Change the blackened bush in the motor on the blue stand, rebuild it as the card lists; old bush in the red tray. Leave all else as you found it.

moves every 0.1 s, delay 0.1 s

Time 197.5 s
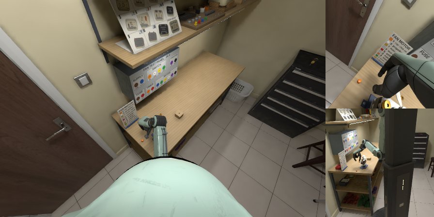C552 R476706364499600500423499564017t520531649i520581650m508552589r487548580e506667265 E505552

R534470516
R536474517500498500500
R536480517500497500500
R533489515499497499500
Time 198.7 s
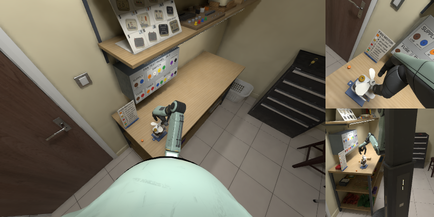C552 R498697375500600500419500559017t520531649i520581650m508552590r487548580e512663280 E505552

R499516500
R500517499
R500513500
R500509500
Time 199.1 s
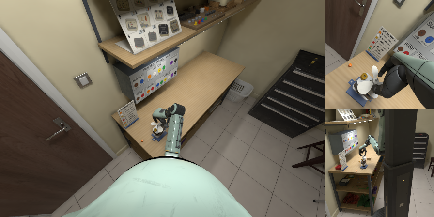C552 R498703375500600500419500558017t520531649i520581650m508552590r487548580e512664279 E505552

hold
hold
hold
Rt500502500i500498500
Rt499505500i500495500
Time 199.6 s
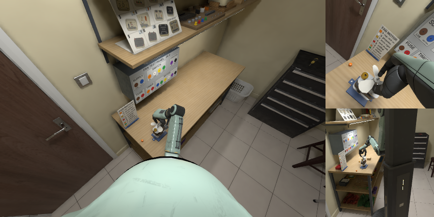C552 R498704375500600500419500558016t520531649i520581650m508552590r487548580e512664278 E505552

hold
Rt500505500i501494500
Rt500504500i501494500
Rt500504500i500494500
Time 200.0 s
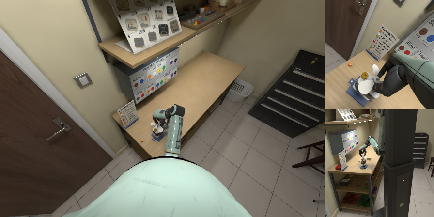C552 R498704375500600500419500558008t519537649i521576651m507552590r487548580e512664278 E505552

Rt500501499i500498499
Rt501505498i501495498m500500499r500500499
Rt501509497i501492497m501499496r500500496
Rt501511497i501490497
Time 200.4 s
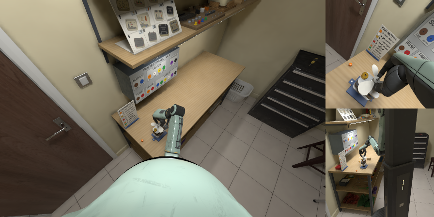C552 R498704375500600500419500558006t519538648i521574650m508552589r487548578e512664278 E505552

R500498500m500500496r500500496
R500489500t501509498m500500496r500500497
R500479500m500500496r500500497
R499474501500502500500m500500496r500500497
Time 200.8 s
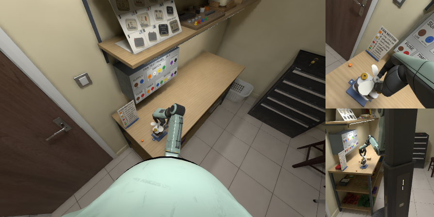C552 R498700375500600500419500558005t519539648i521573650m508552583r487549574e512664279 E505552

R497475503500505500500m500500496r500501497
R491485509500510500500
R485497516500515500500m500500496r500501497
R481506520500518500500
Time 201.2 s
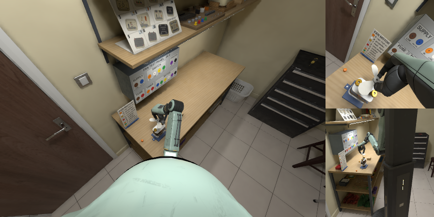C552 R494693379500600500428500570005t519539648i521573650m508552579r487550570e511663281 E505552

R479513522500518500500
R479520523500518500500t502509498m500502498r500501498
R478525523501519500500
R478532523501519500500
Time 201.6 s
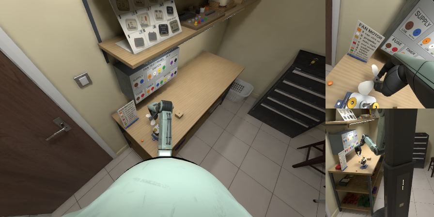C552 R485701389500600499451501587006t519539648i521573650m508554576r487551568e506663282 E505552

R479538522501518500500
R481544519501517500500
R484549516502515499500
R489551511502512499500
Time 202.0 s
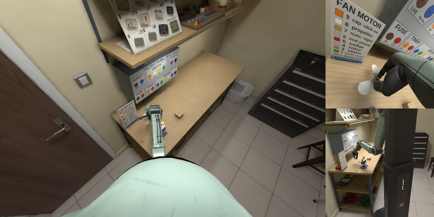C552 R476720397500600499475501597006t519539648i521573650m508554575r487551567e501661285 E505552

R493549506501509500500
R497541503501505500500
R499531500501502500500
R500520499
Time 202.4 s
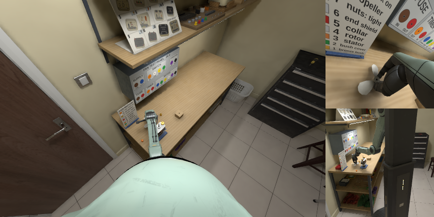C552 R474738399500600499483501599006t519539648i521573650m508554575r487551567e499660289 E505552

R501512499
R501506500
hold
hold
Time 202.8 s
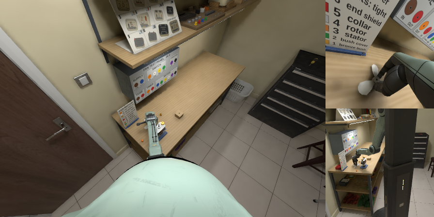C552 R474741399500600500483500599006t519539648i521573650m508554575r487551567e499659290 E505552

hold
Rt501504499i501495499
R500500499500499500500t499500500i500499500
Rt500499500i500501500
R500500500
Rt501499500i500501500
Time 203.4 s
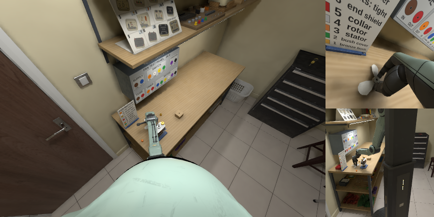C552 R474741399500600500483500598009t519537649i521575650m508554575r487551567e499659289 E505552

Ri500501500
Rt500496500i499504500
R500498500
R500488500m500500502r500499504
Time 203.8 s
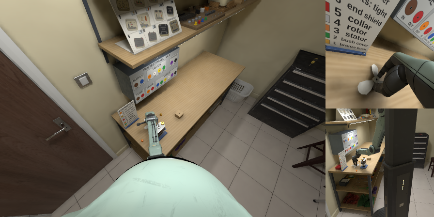C552 R474741399500600500483500598012t519535649i521577650m508554575r487551567e499659289 E505552

R501476499500499500500t500498500i500502500m500498509r500498507
R503462498500497500500m500499506r500498509
R506452497500494500500m500499509r500499507
R512450493500491500500m500500506r500500505
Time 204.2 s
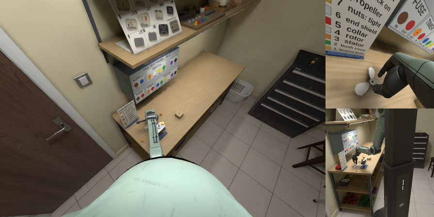C552 R475728399500600500479500598015t519532649i520580650m508553582r487548575e501661285 E505552

R518451489499488500500m499500506r500500503
R525456485499485500500
R530462482499482500500
R533472480499481500500m500500501
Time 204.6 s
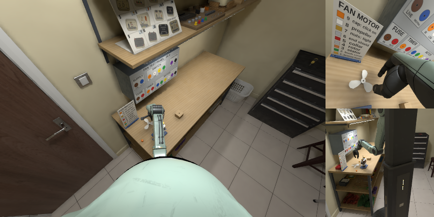C552 R484708393500600501460499592015t519532649i521580650m508552589r487548579e506663282 E505552

R534480480499481500500
R533491480499481500500
R531500482499482500500
R523514487499485500500
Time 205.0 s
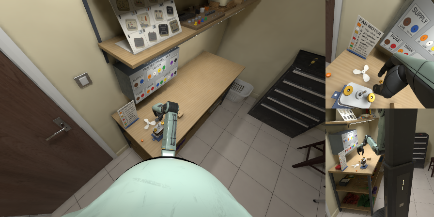C552 R499701385500600501436499577015t519532649i521580650m508552589r487548579e512663281 E505552

R514524492499489500500
R507526496499494500500
R502521499499498500500
R500512500
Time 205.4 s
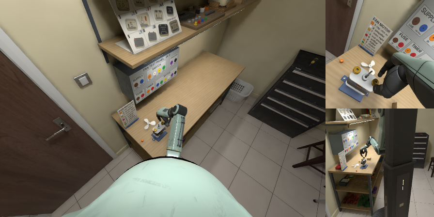C552 R504710381500600500426500567015t519532649i521580650m508552589r487548579e514663281 E505552

R500503500
hold
hold
R510500501
R518501502
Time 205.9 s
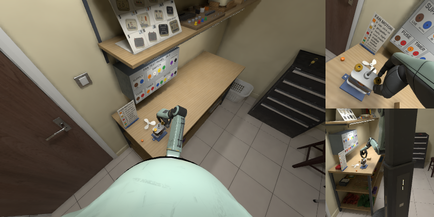C552 R504712381500600500426500567015t519532649i521581650m508552589r487548579e514663281 E505552

R517500499
R511500495
R501500496
R492499499i500496499
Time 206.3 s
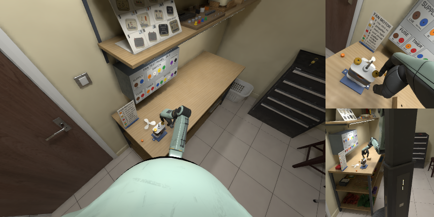C552 R510712381500600500426500567017t519532649i520584651m508552590r487548579e515663281 E505552

R488500498i500495499
R487500495i500495499
R489500491i501494499
R492500487
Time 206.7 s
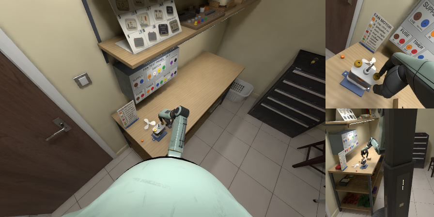C552 R506712380500600500426500567017t519532649i520584651m508552590r487548579e514663279 E505552

R497500486i501492498
R499500489i501491498
R490501505i501490498
R481500520i501490498
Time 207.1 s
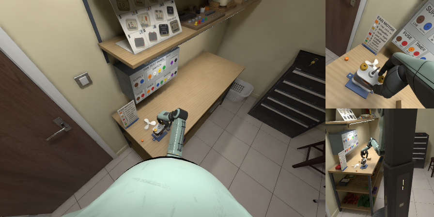C552 R504712377500600500426500567016t519532649i520582650m508552590r487548579e513664277 E505552

R489500517i500497500
R502500507i499503501
R508500505i499505501
R509500507t497504500
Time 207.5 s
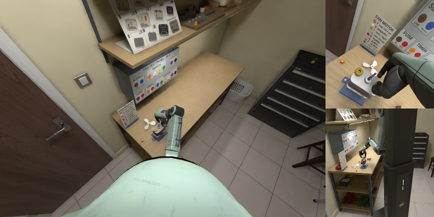C552 R501712382500600499426501567017t522529649i521577650m508552590r487548579e513663282 E505552

R507500510t496505499
R504500512
R499500512t496506498
R499499508t498507499
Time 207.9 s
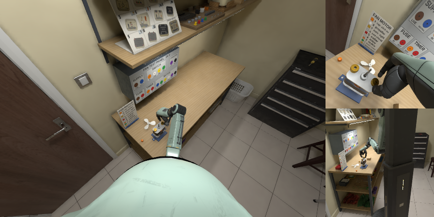C552 R503712386500600499426500567018t519529649i520579650m508552590r487548579e514661286 E505552

R513499491t500507499
R526500475
R516500481t502500500i500501500
R499500495t502497500
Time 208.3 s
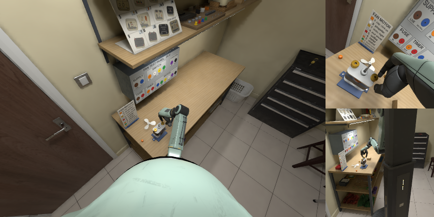C552 R510712381500600500426500567013t517535648i520583650m508552590r487548579e516663281 E505552

R489501498t502497501i501496500
R487500495i501495500
R489500491
R492500488t500499500i501494499
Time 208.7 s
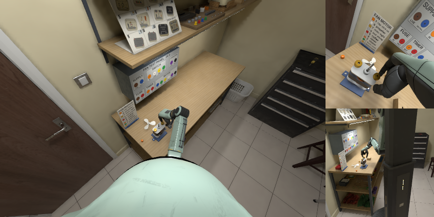C552 R507712380500600500426500567017t519532649i520584651m508552590r487548579e514663279 E505552

R497500487i501493499
R499501490i501491498
R490501505i501490498
R481500519i501490498
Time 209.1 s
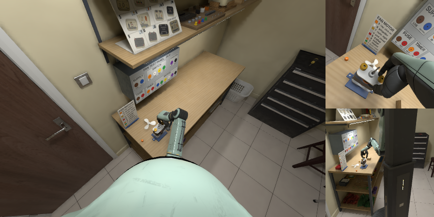C552 R504712377500600500426500567017t519532649i520582650m508552590r487548579e513664277 E505552

R489500517i500497499
R502500508i499503501
R508500505t498504499i499505501
R509500507
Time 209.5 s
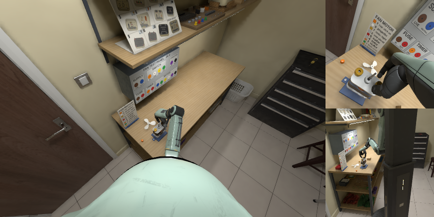C552 R501712382500600499426500567017t522529649i521577650m508552590r487548579e513663282 E505552

R507500510t496505499
R503500512t496505499
R499500512
R499499508t498507499
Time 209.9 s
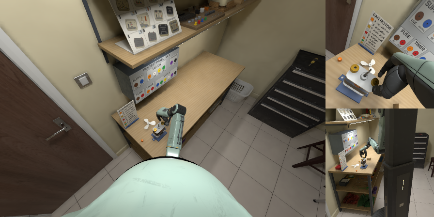C552 R503712386500600499426500567018t518529649i520580650m508552590r487548579e514661286 E505552

R513499491t500507499
R526500476t501506499
R516500481t502500500
R499500494t502497501
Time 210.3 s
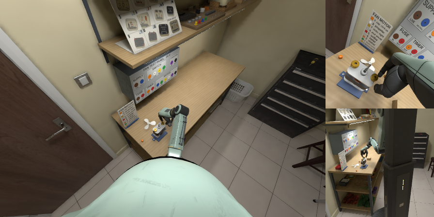C552 R510712381500600500426500567013t517535648i520583651m508552590r487548579e516663281 E505552

R490501498
R487501496i501495499
R488500491i501495499
R492500487i501494499
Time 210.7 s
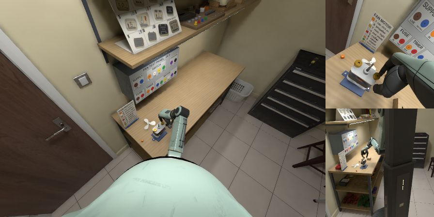C552 R507712380500600500426500567017t519532649i520584651m508552590r487548579e514663279 E505552

R497500486i501493499
R499501490i501492499
R490501505i501490498
R481500520
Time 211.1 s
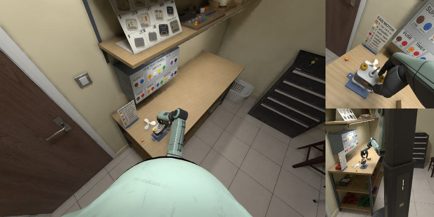C552 R504712377500600500426500567016t519532649i520582650m508552590r487548579e513664277 E505552

R489500518i500498500
R502500507i499503501
R508500505i499504501
R509501507t497504499
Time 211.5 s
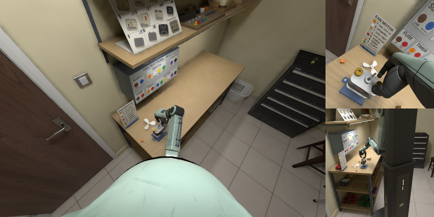C552 R501712382500600499426500567017t522529650i521578650m508552590r487548579e513663282 E505552

R507500510t496504499
R504500512t496505498
R501500508t496506498
Rt498507498
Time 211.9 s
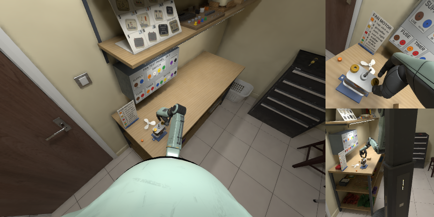C552 R503712386500600499426500567018t519529649i520580650m508552590r487548579e514661285 E505552

hold
Rt501506499
R499499501
R498499505t502506500
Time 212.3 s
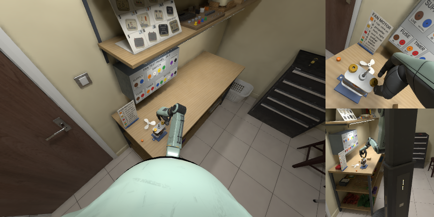C552 R503712386500600500426500567016t517531648i520580650m508552590r487548579e514661285 E505552

R499499505t503506500
R513500491
R525500476t504505499
R516500481t502499500
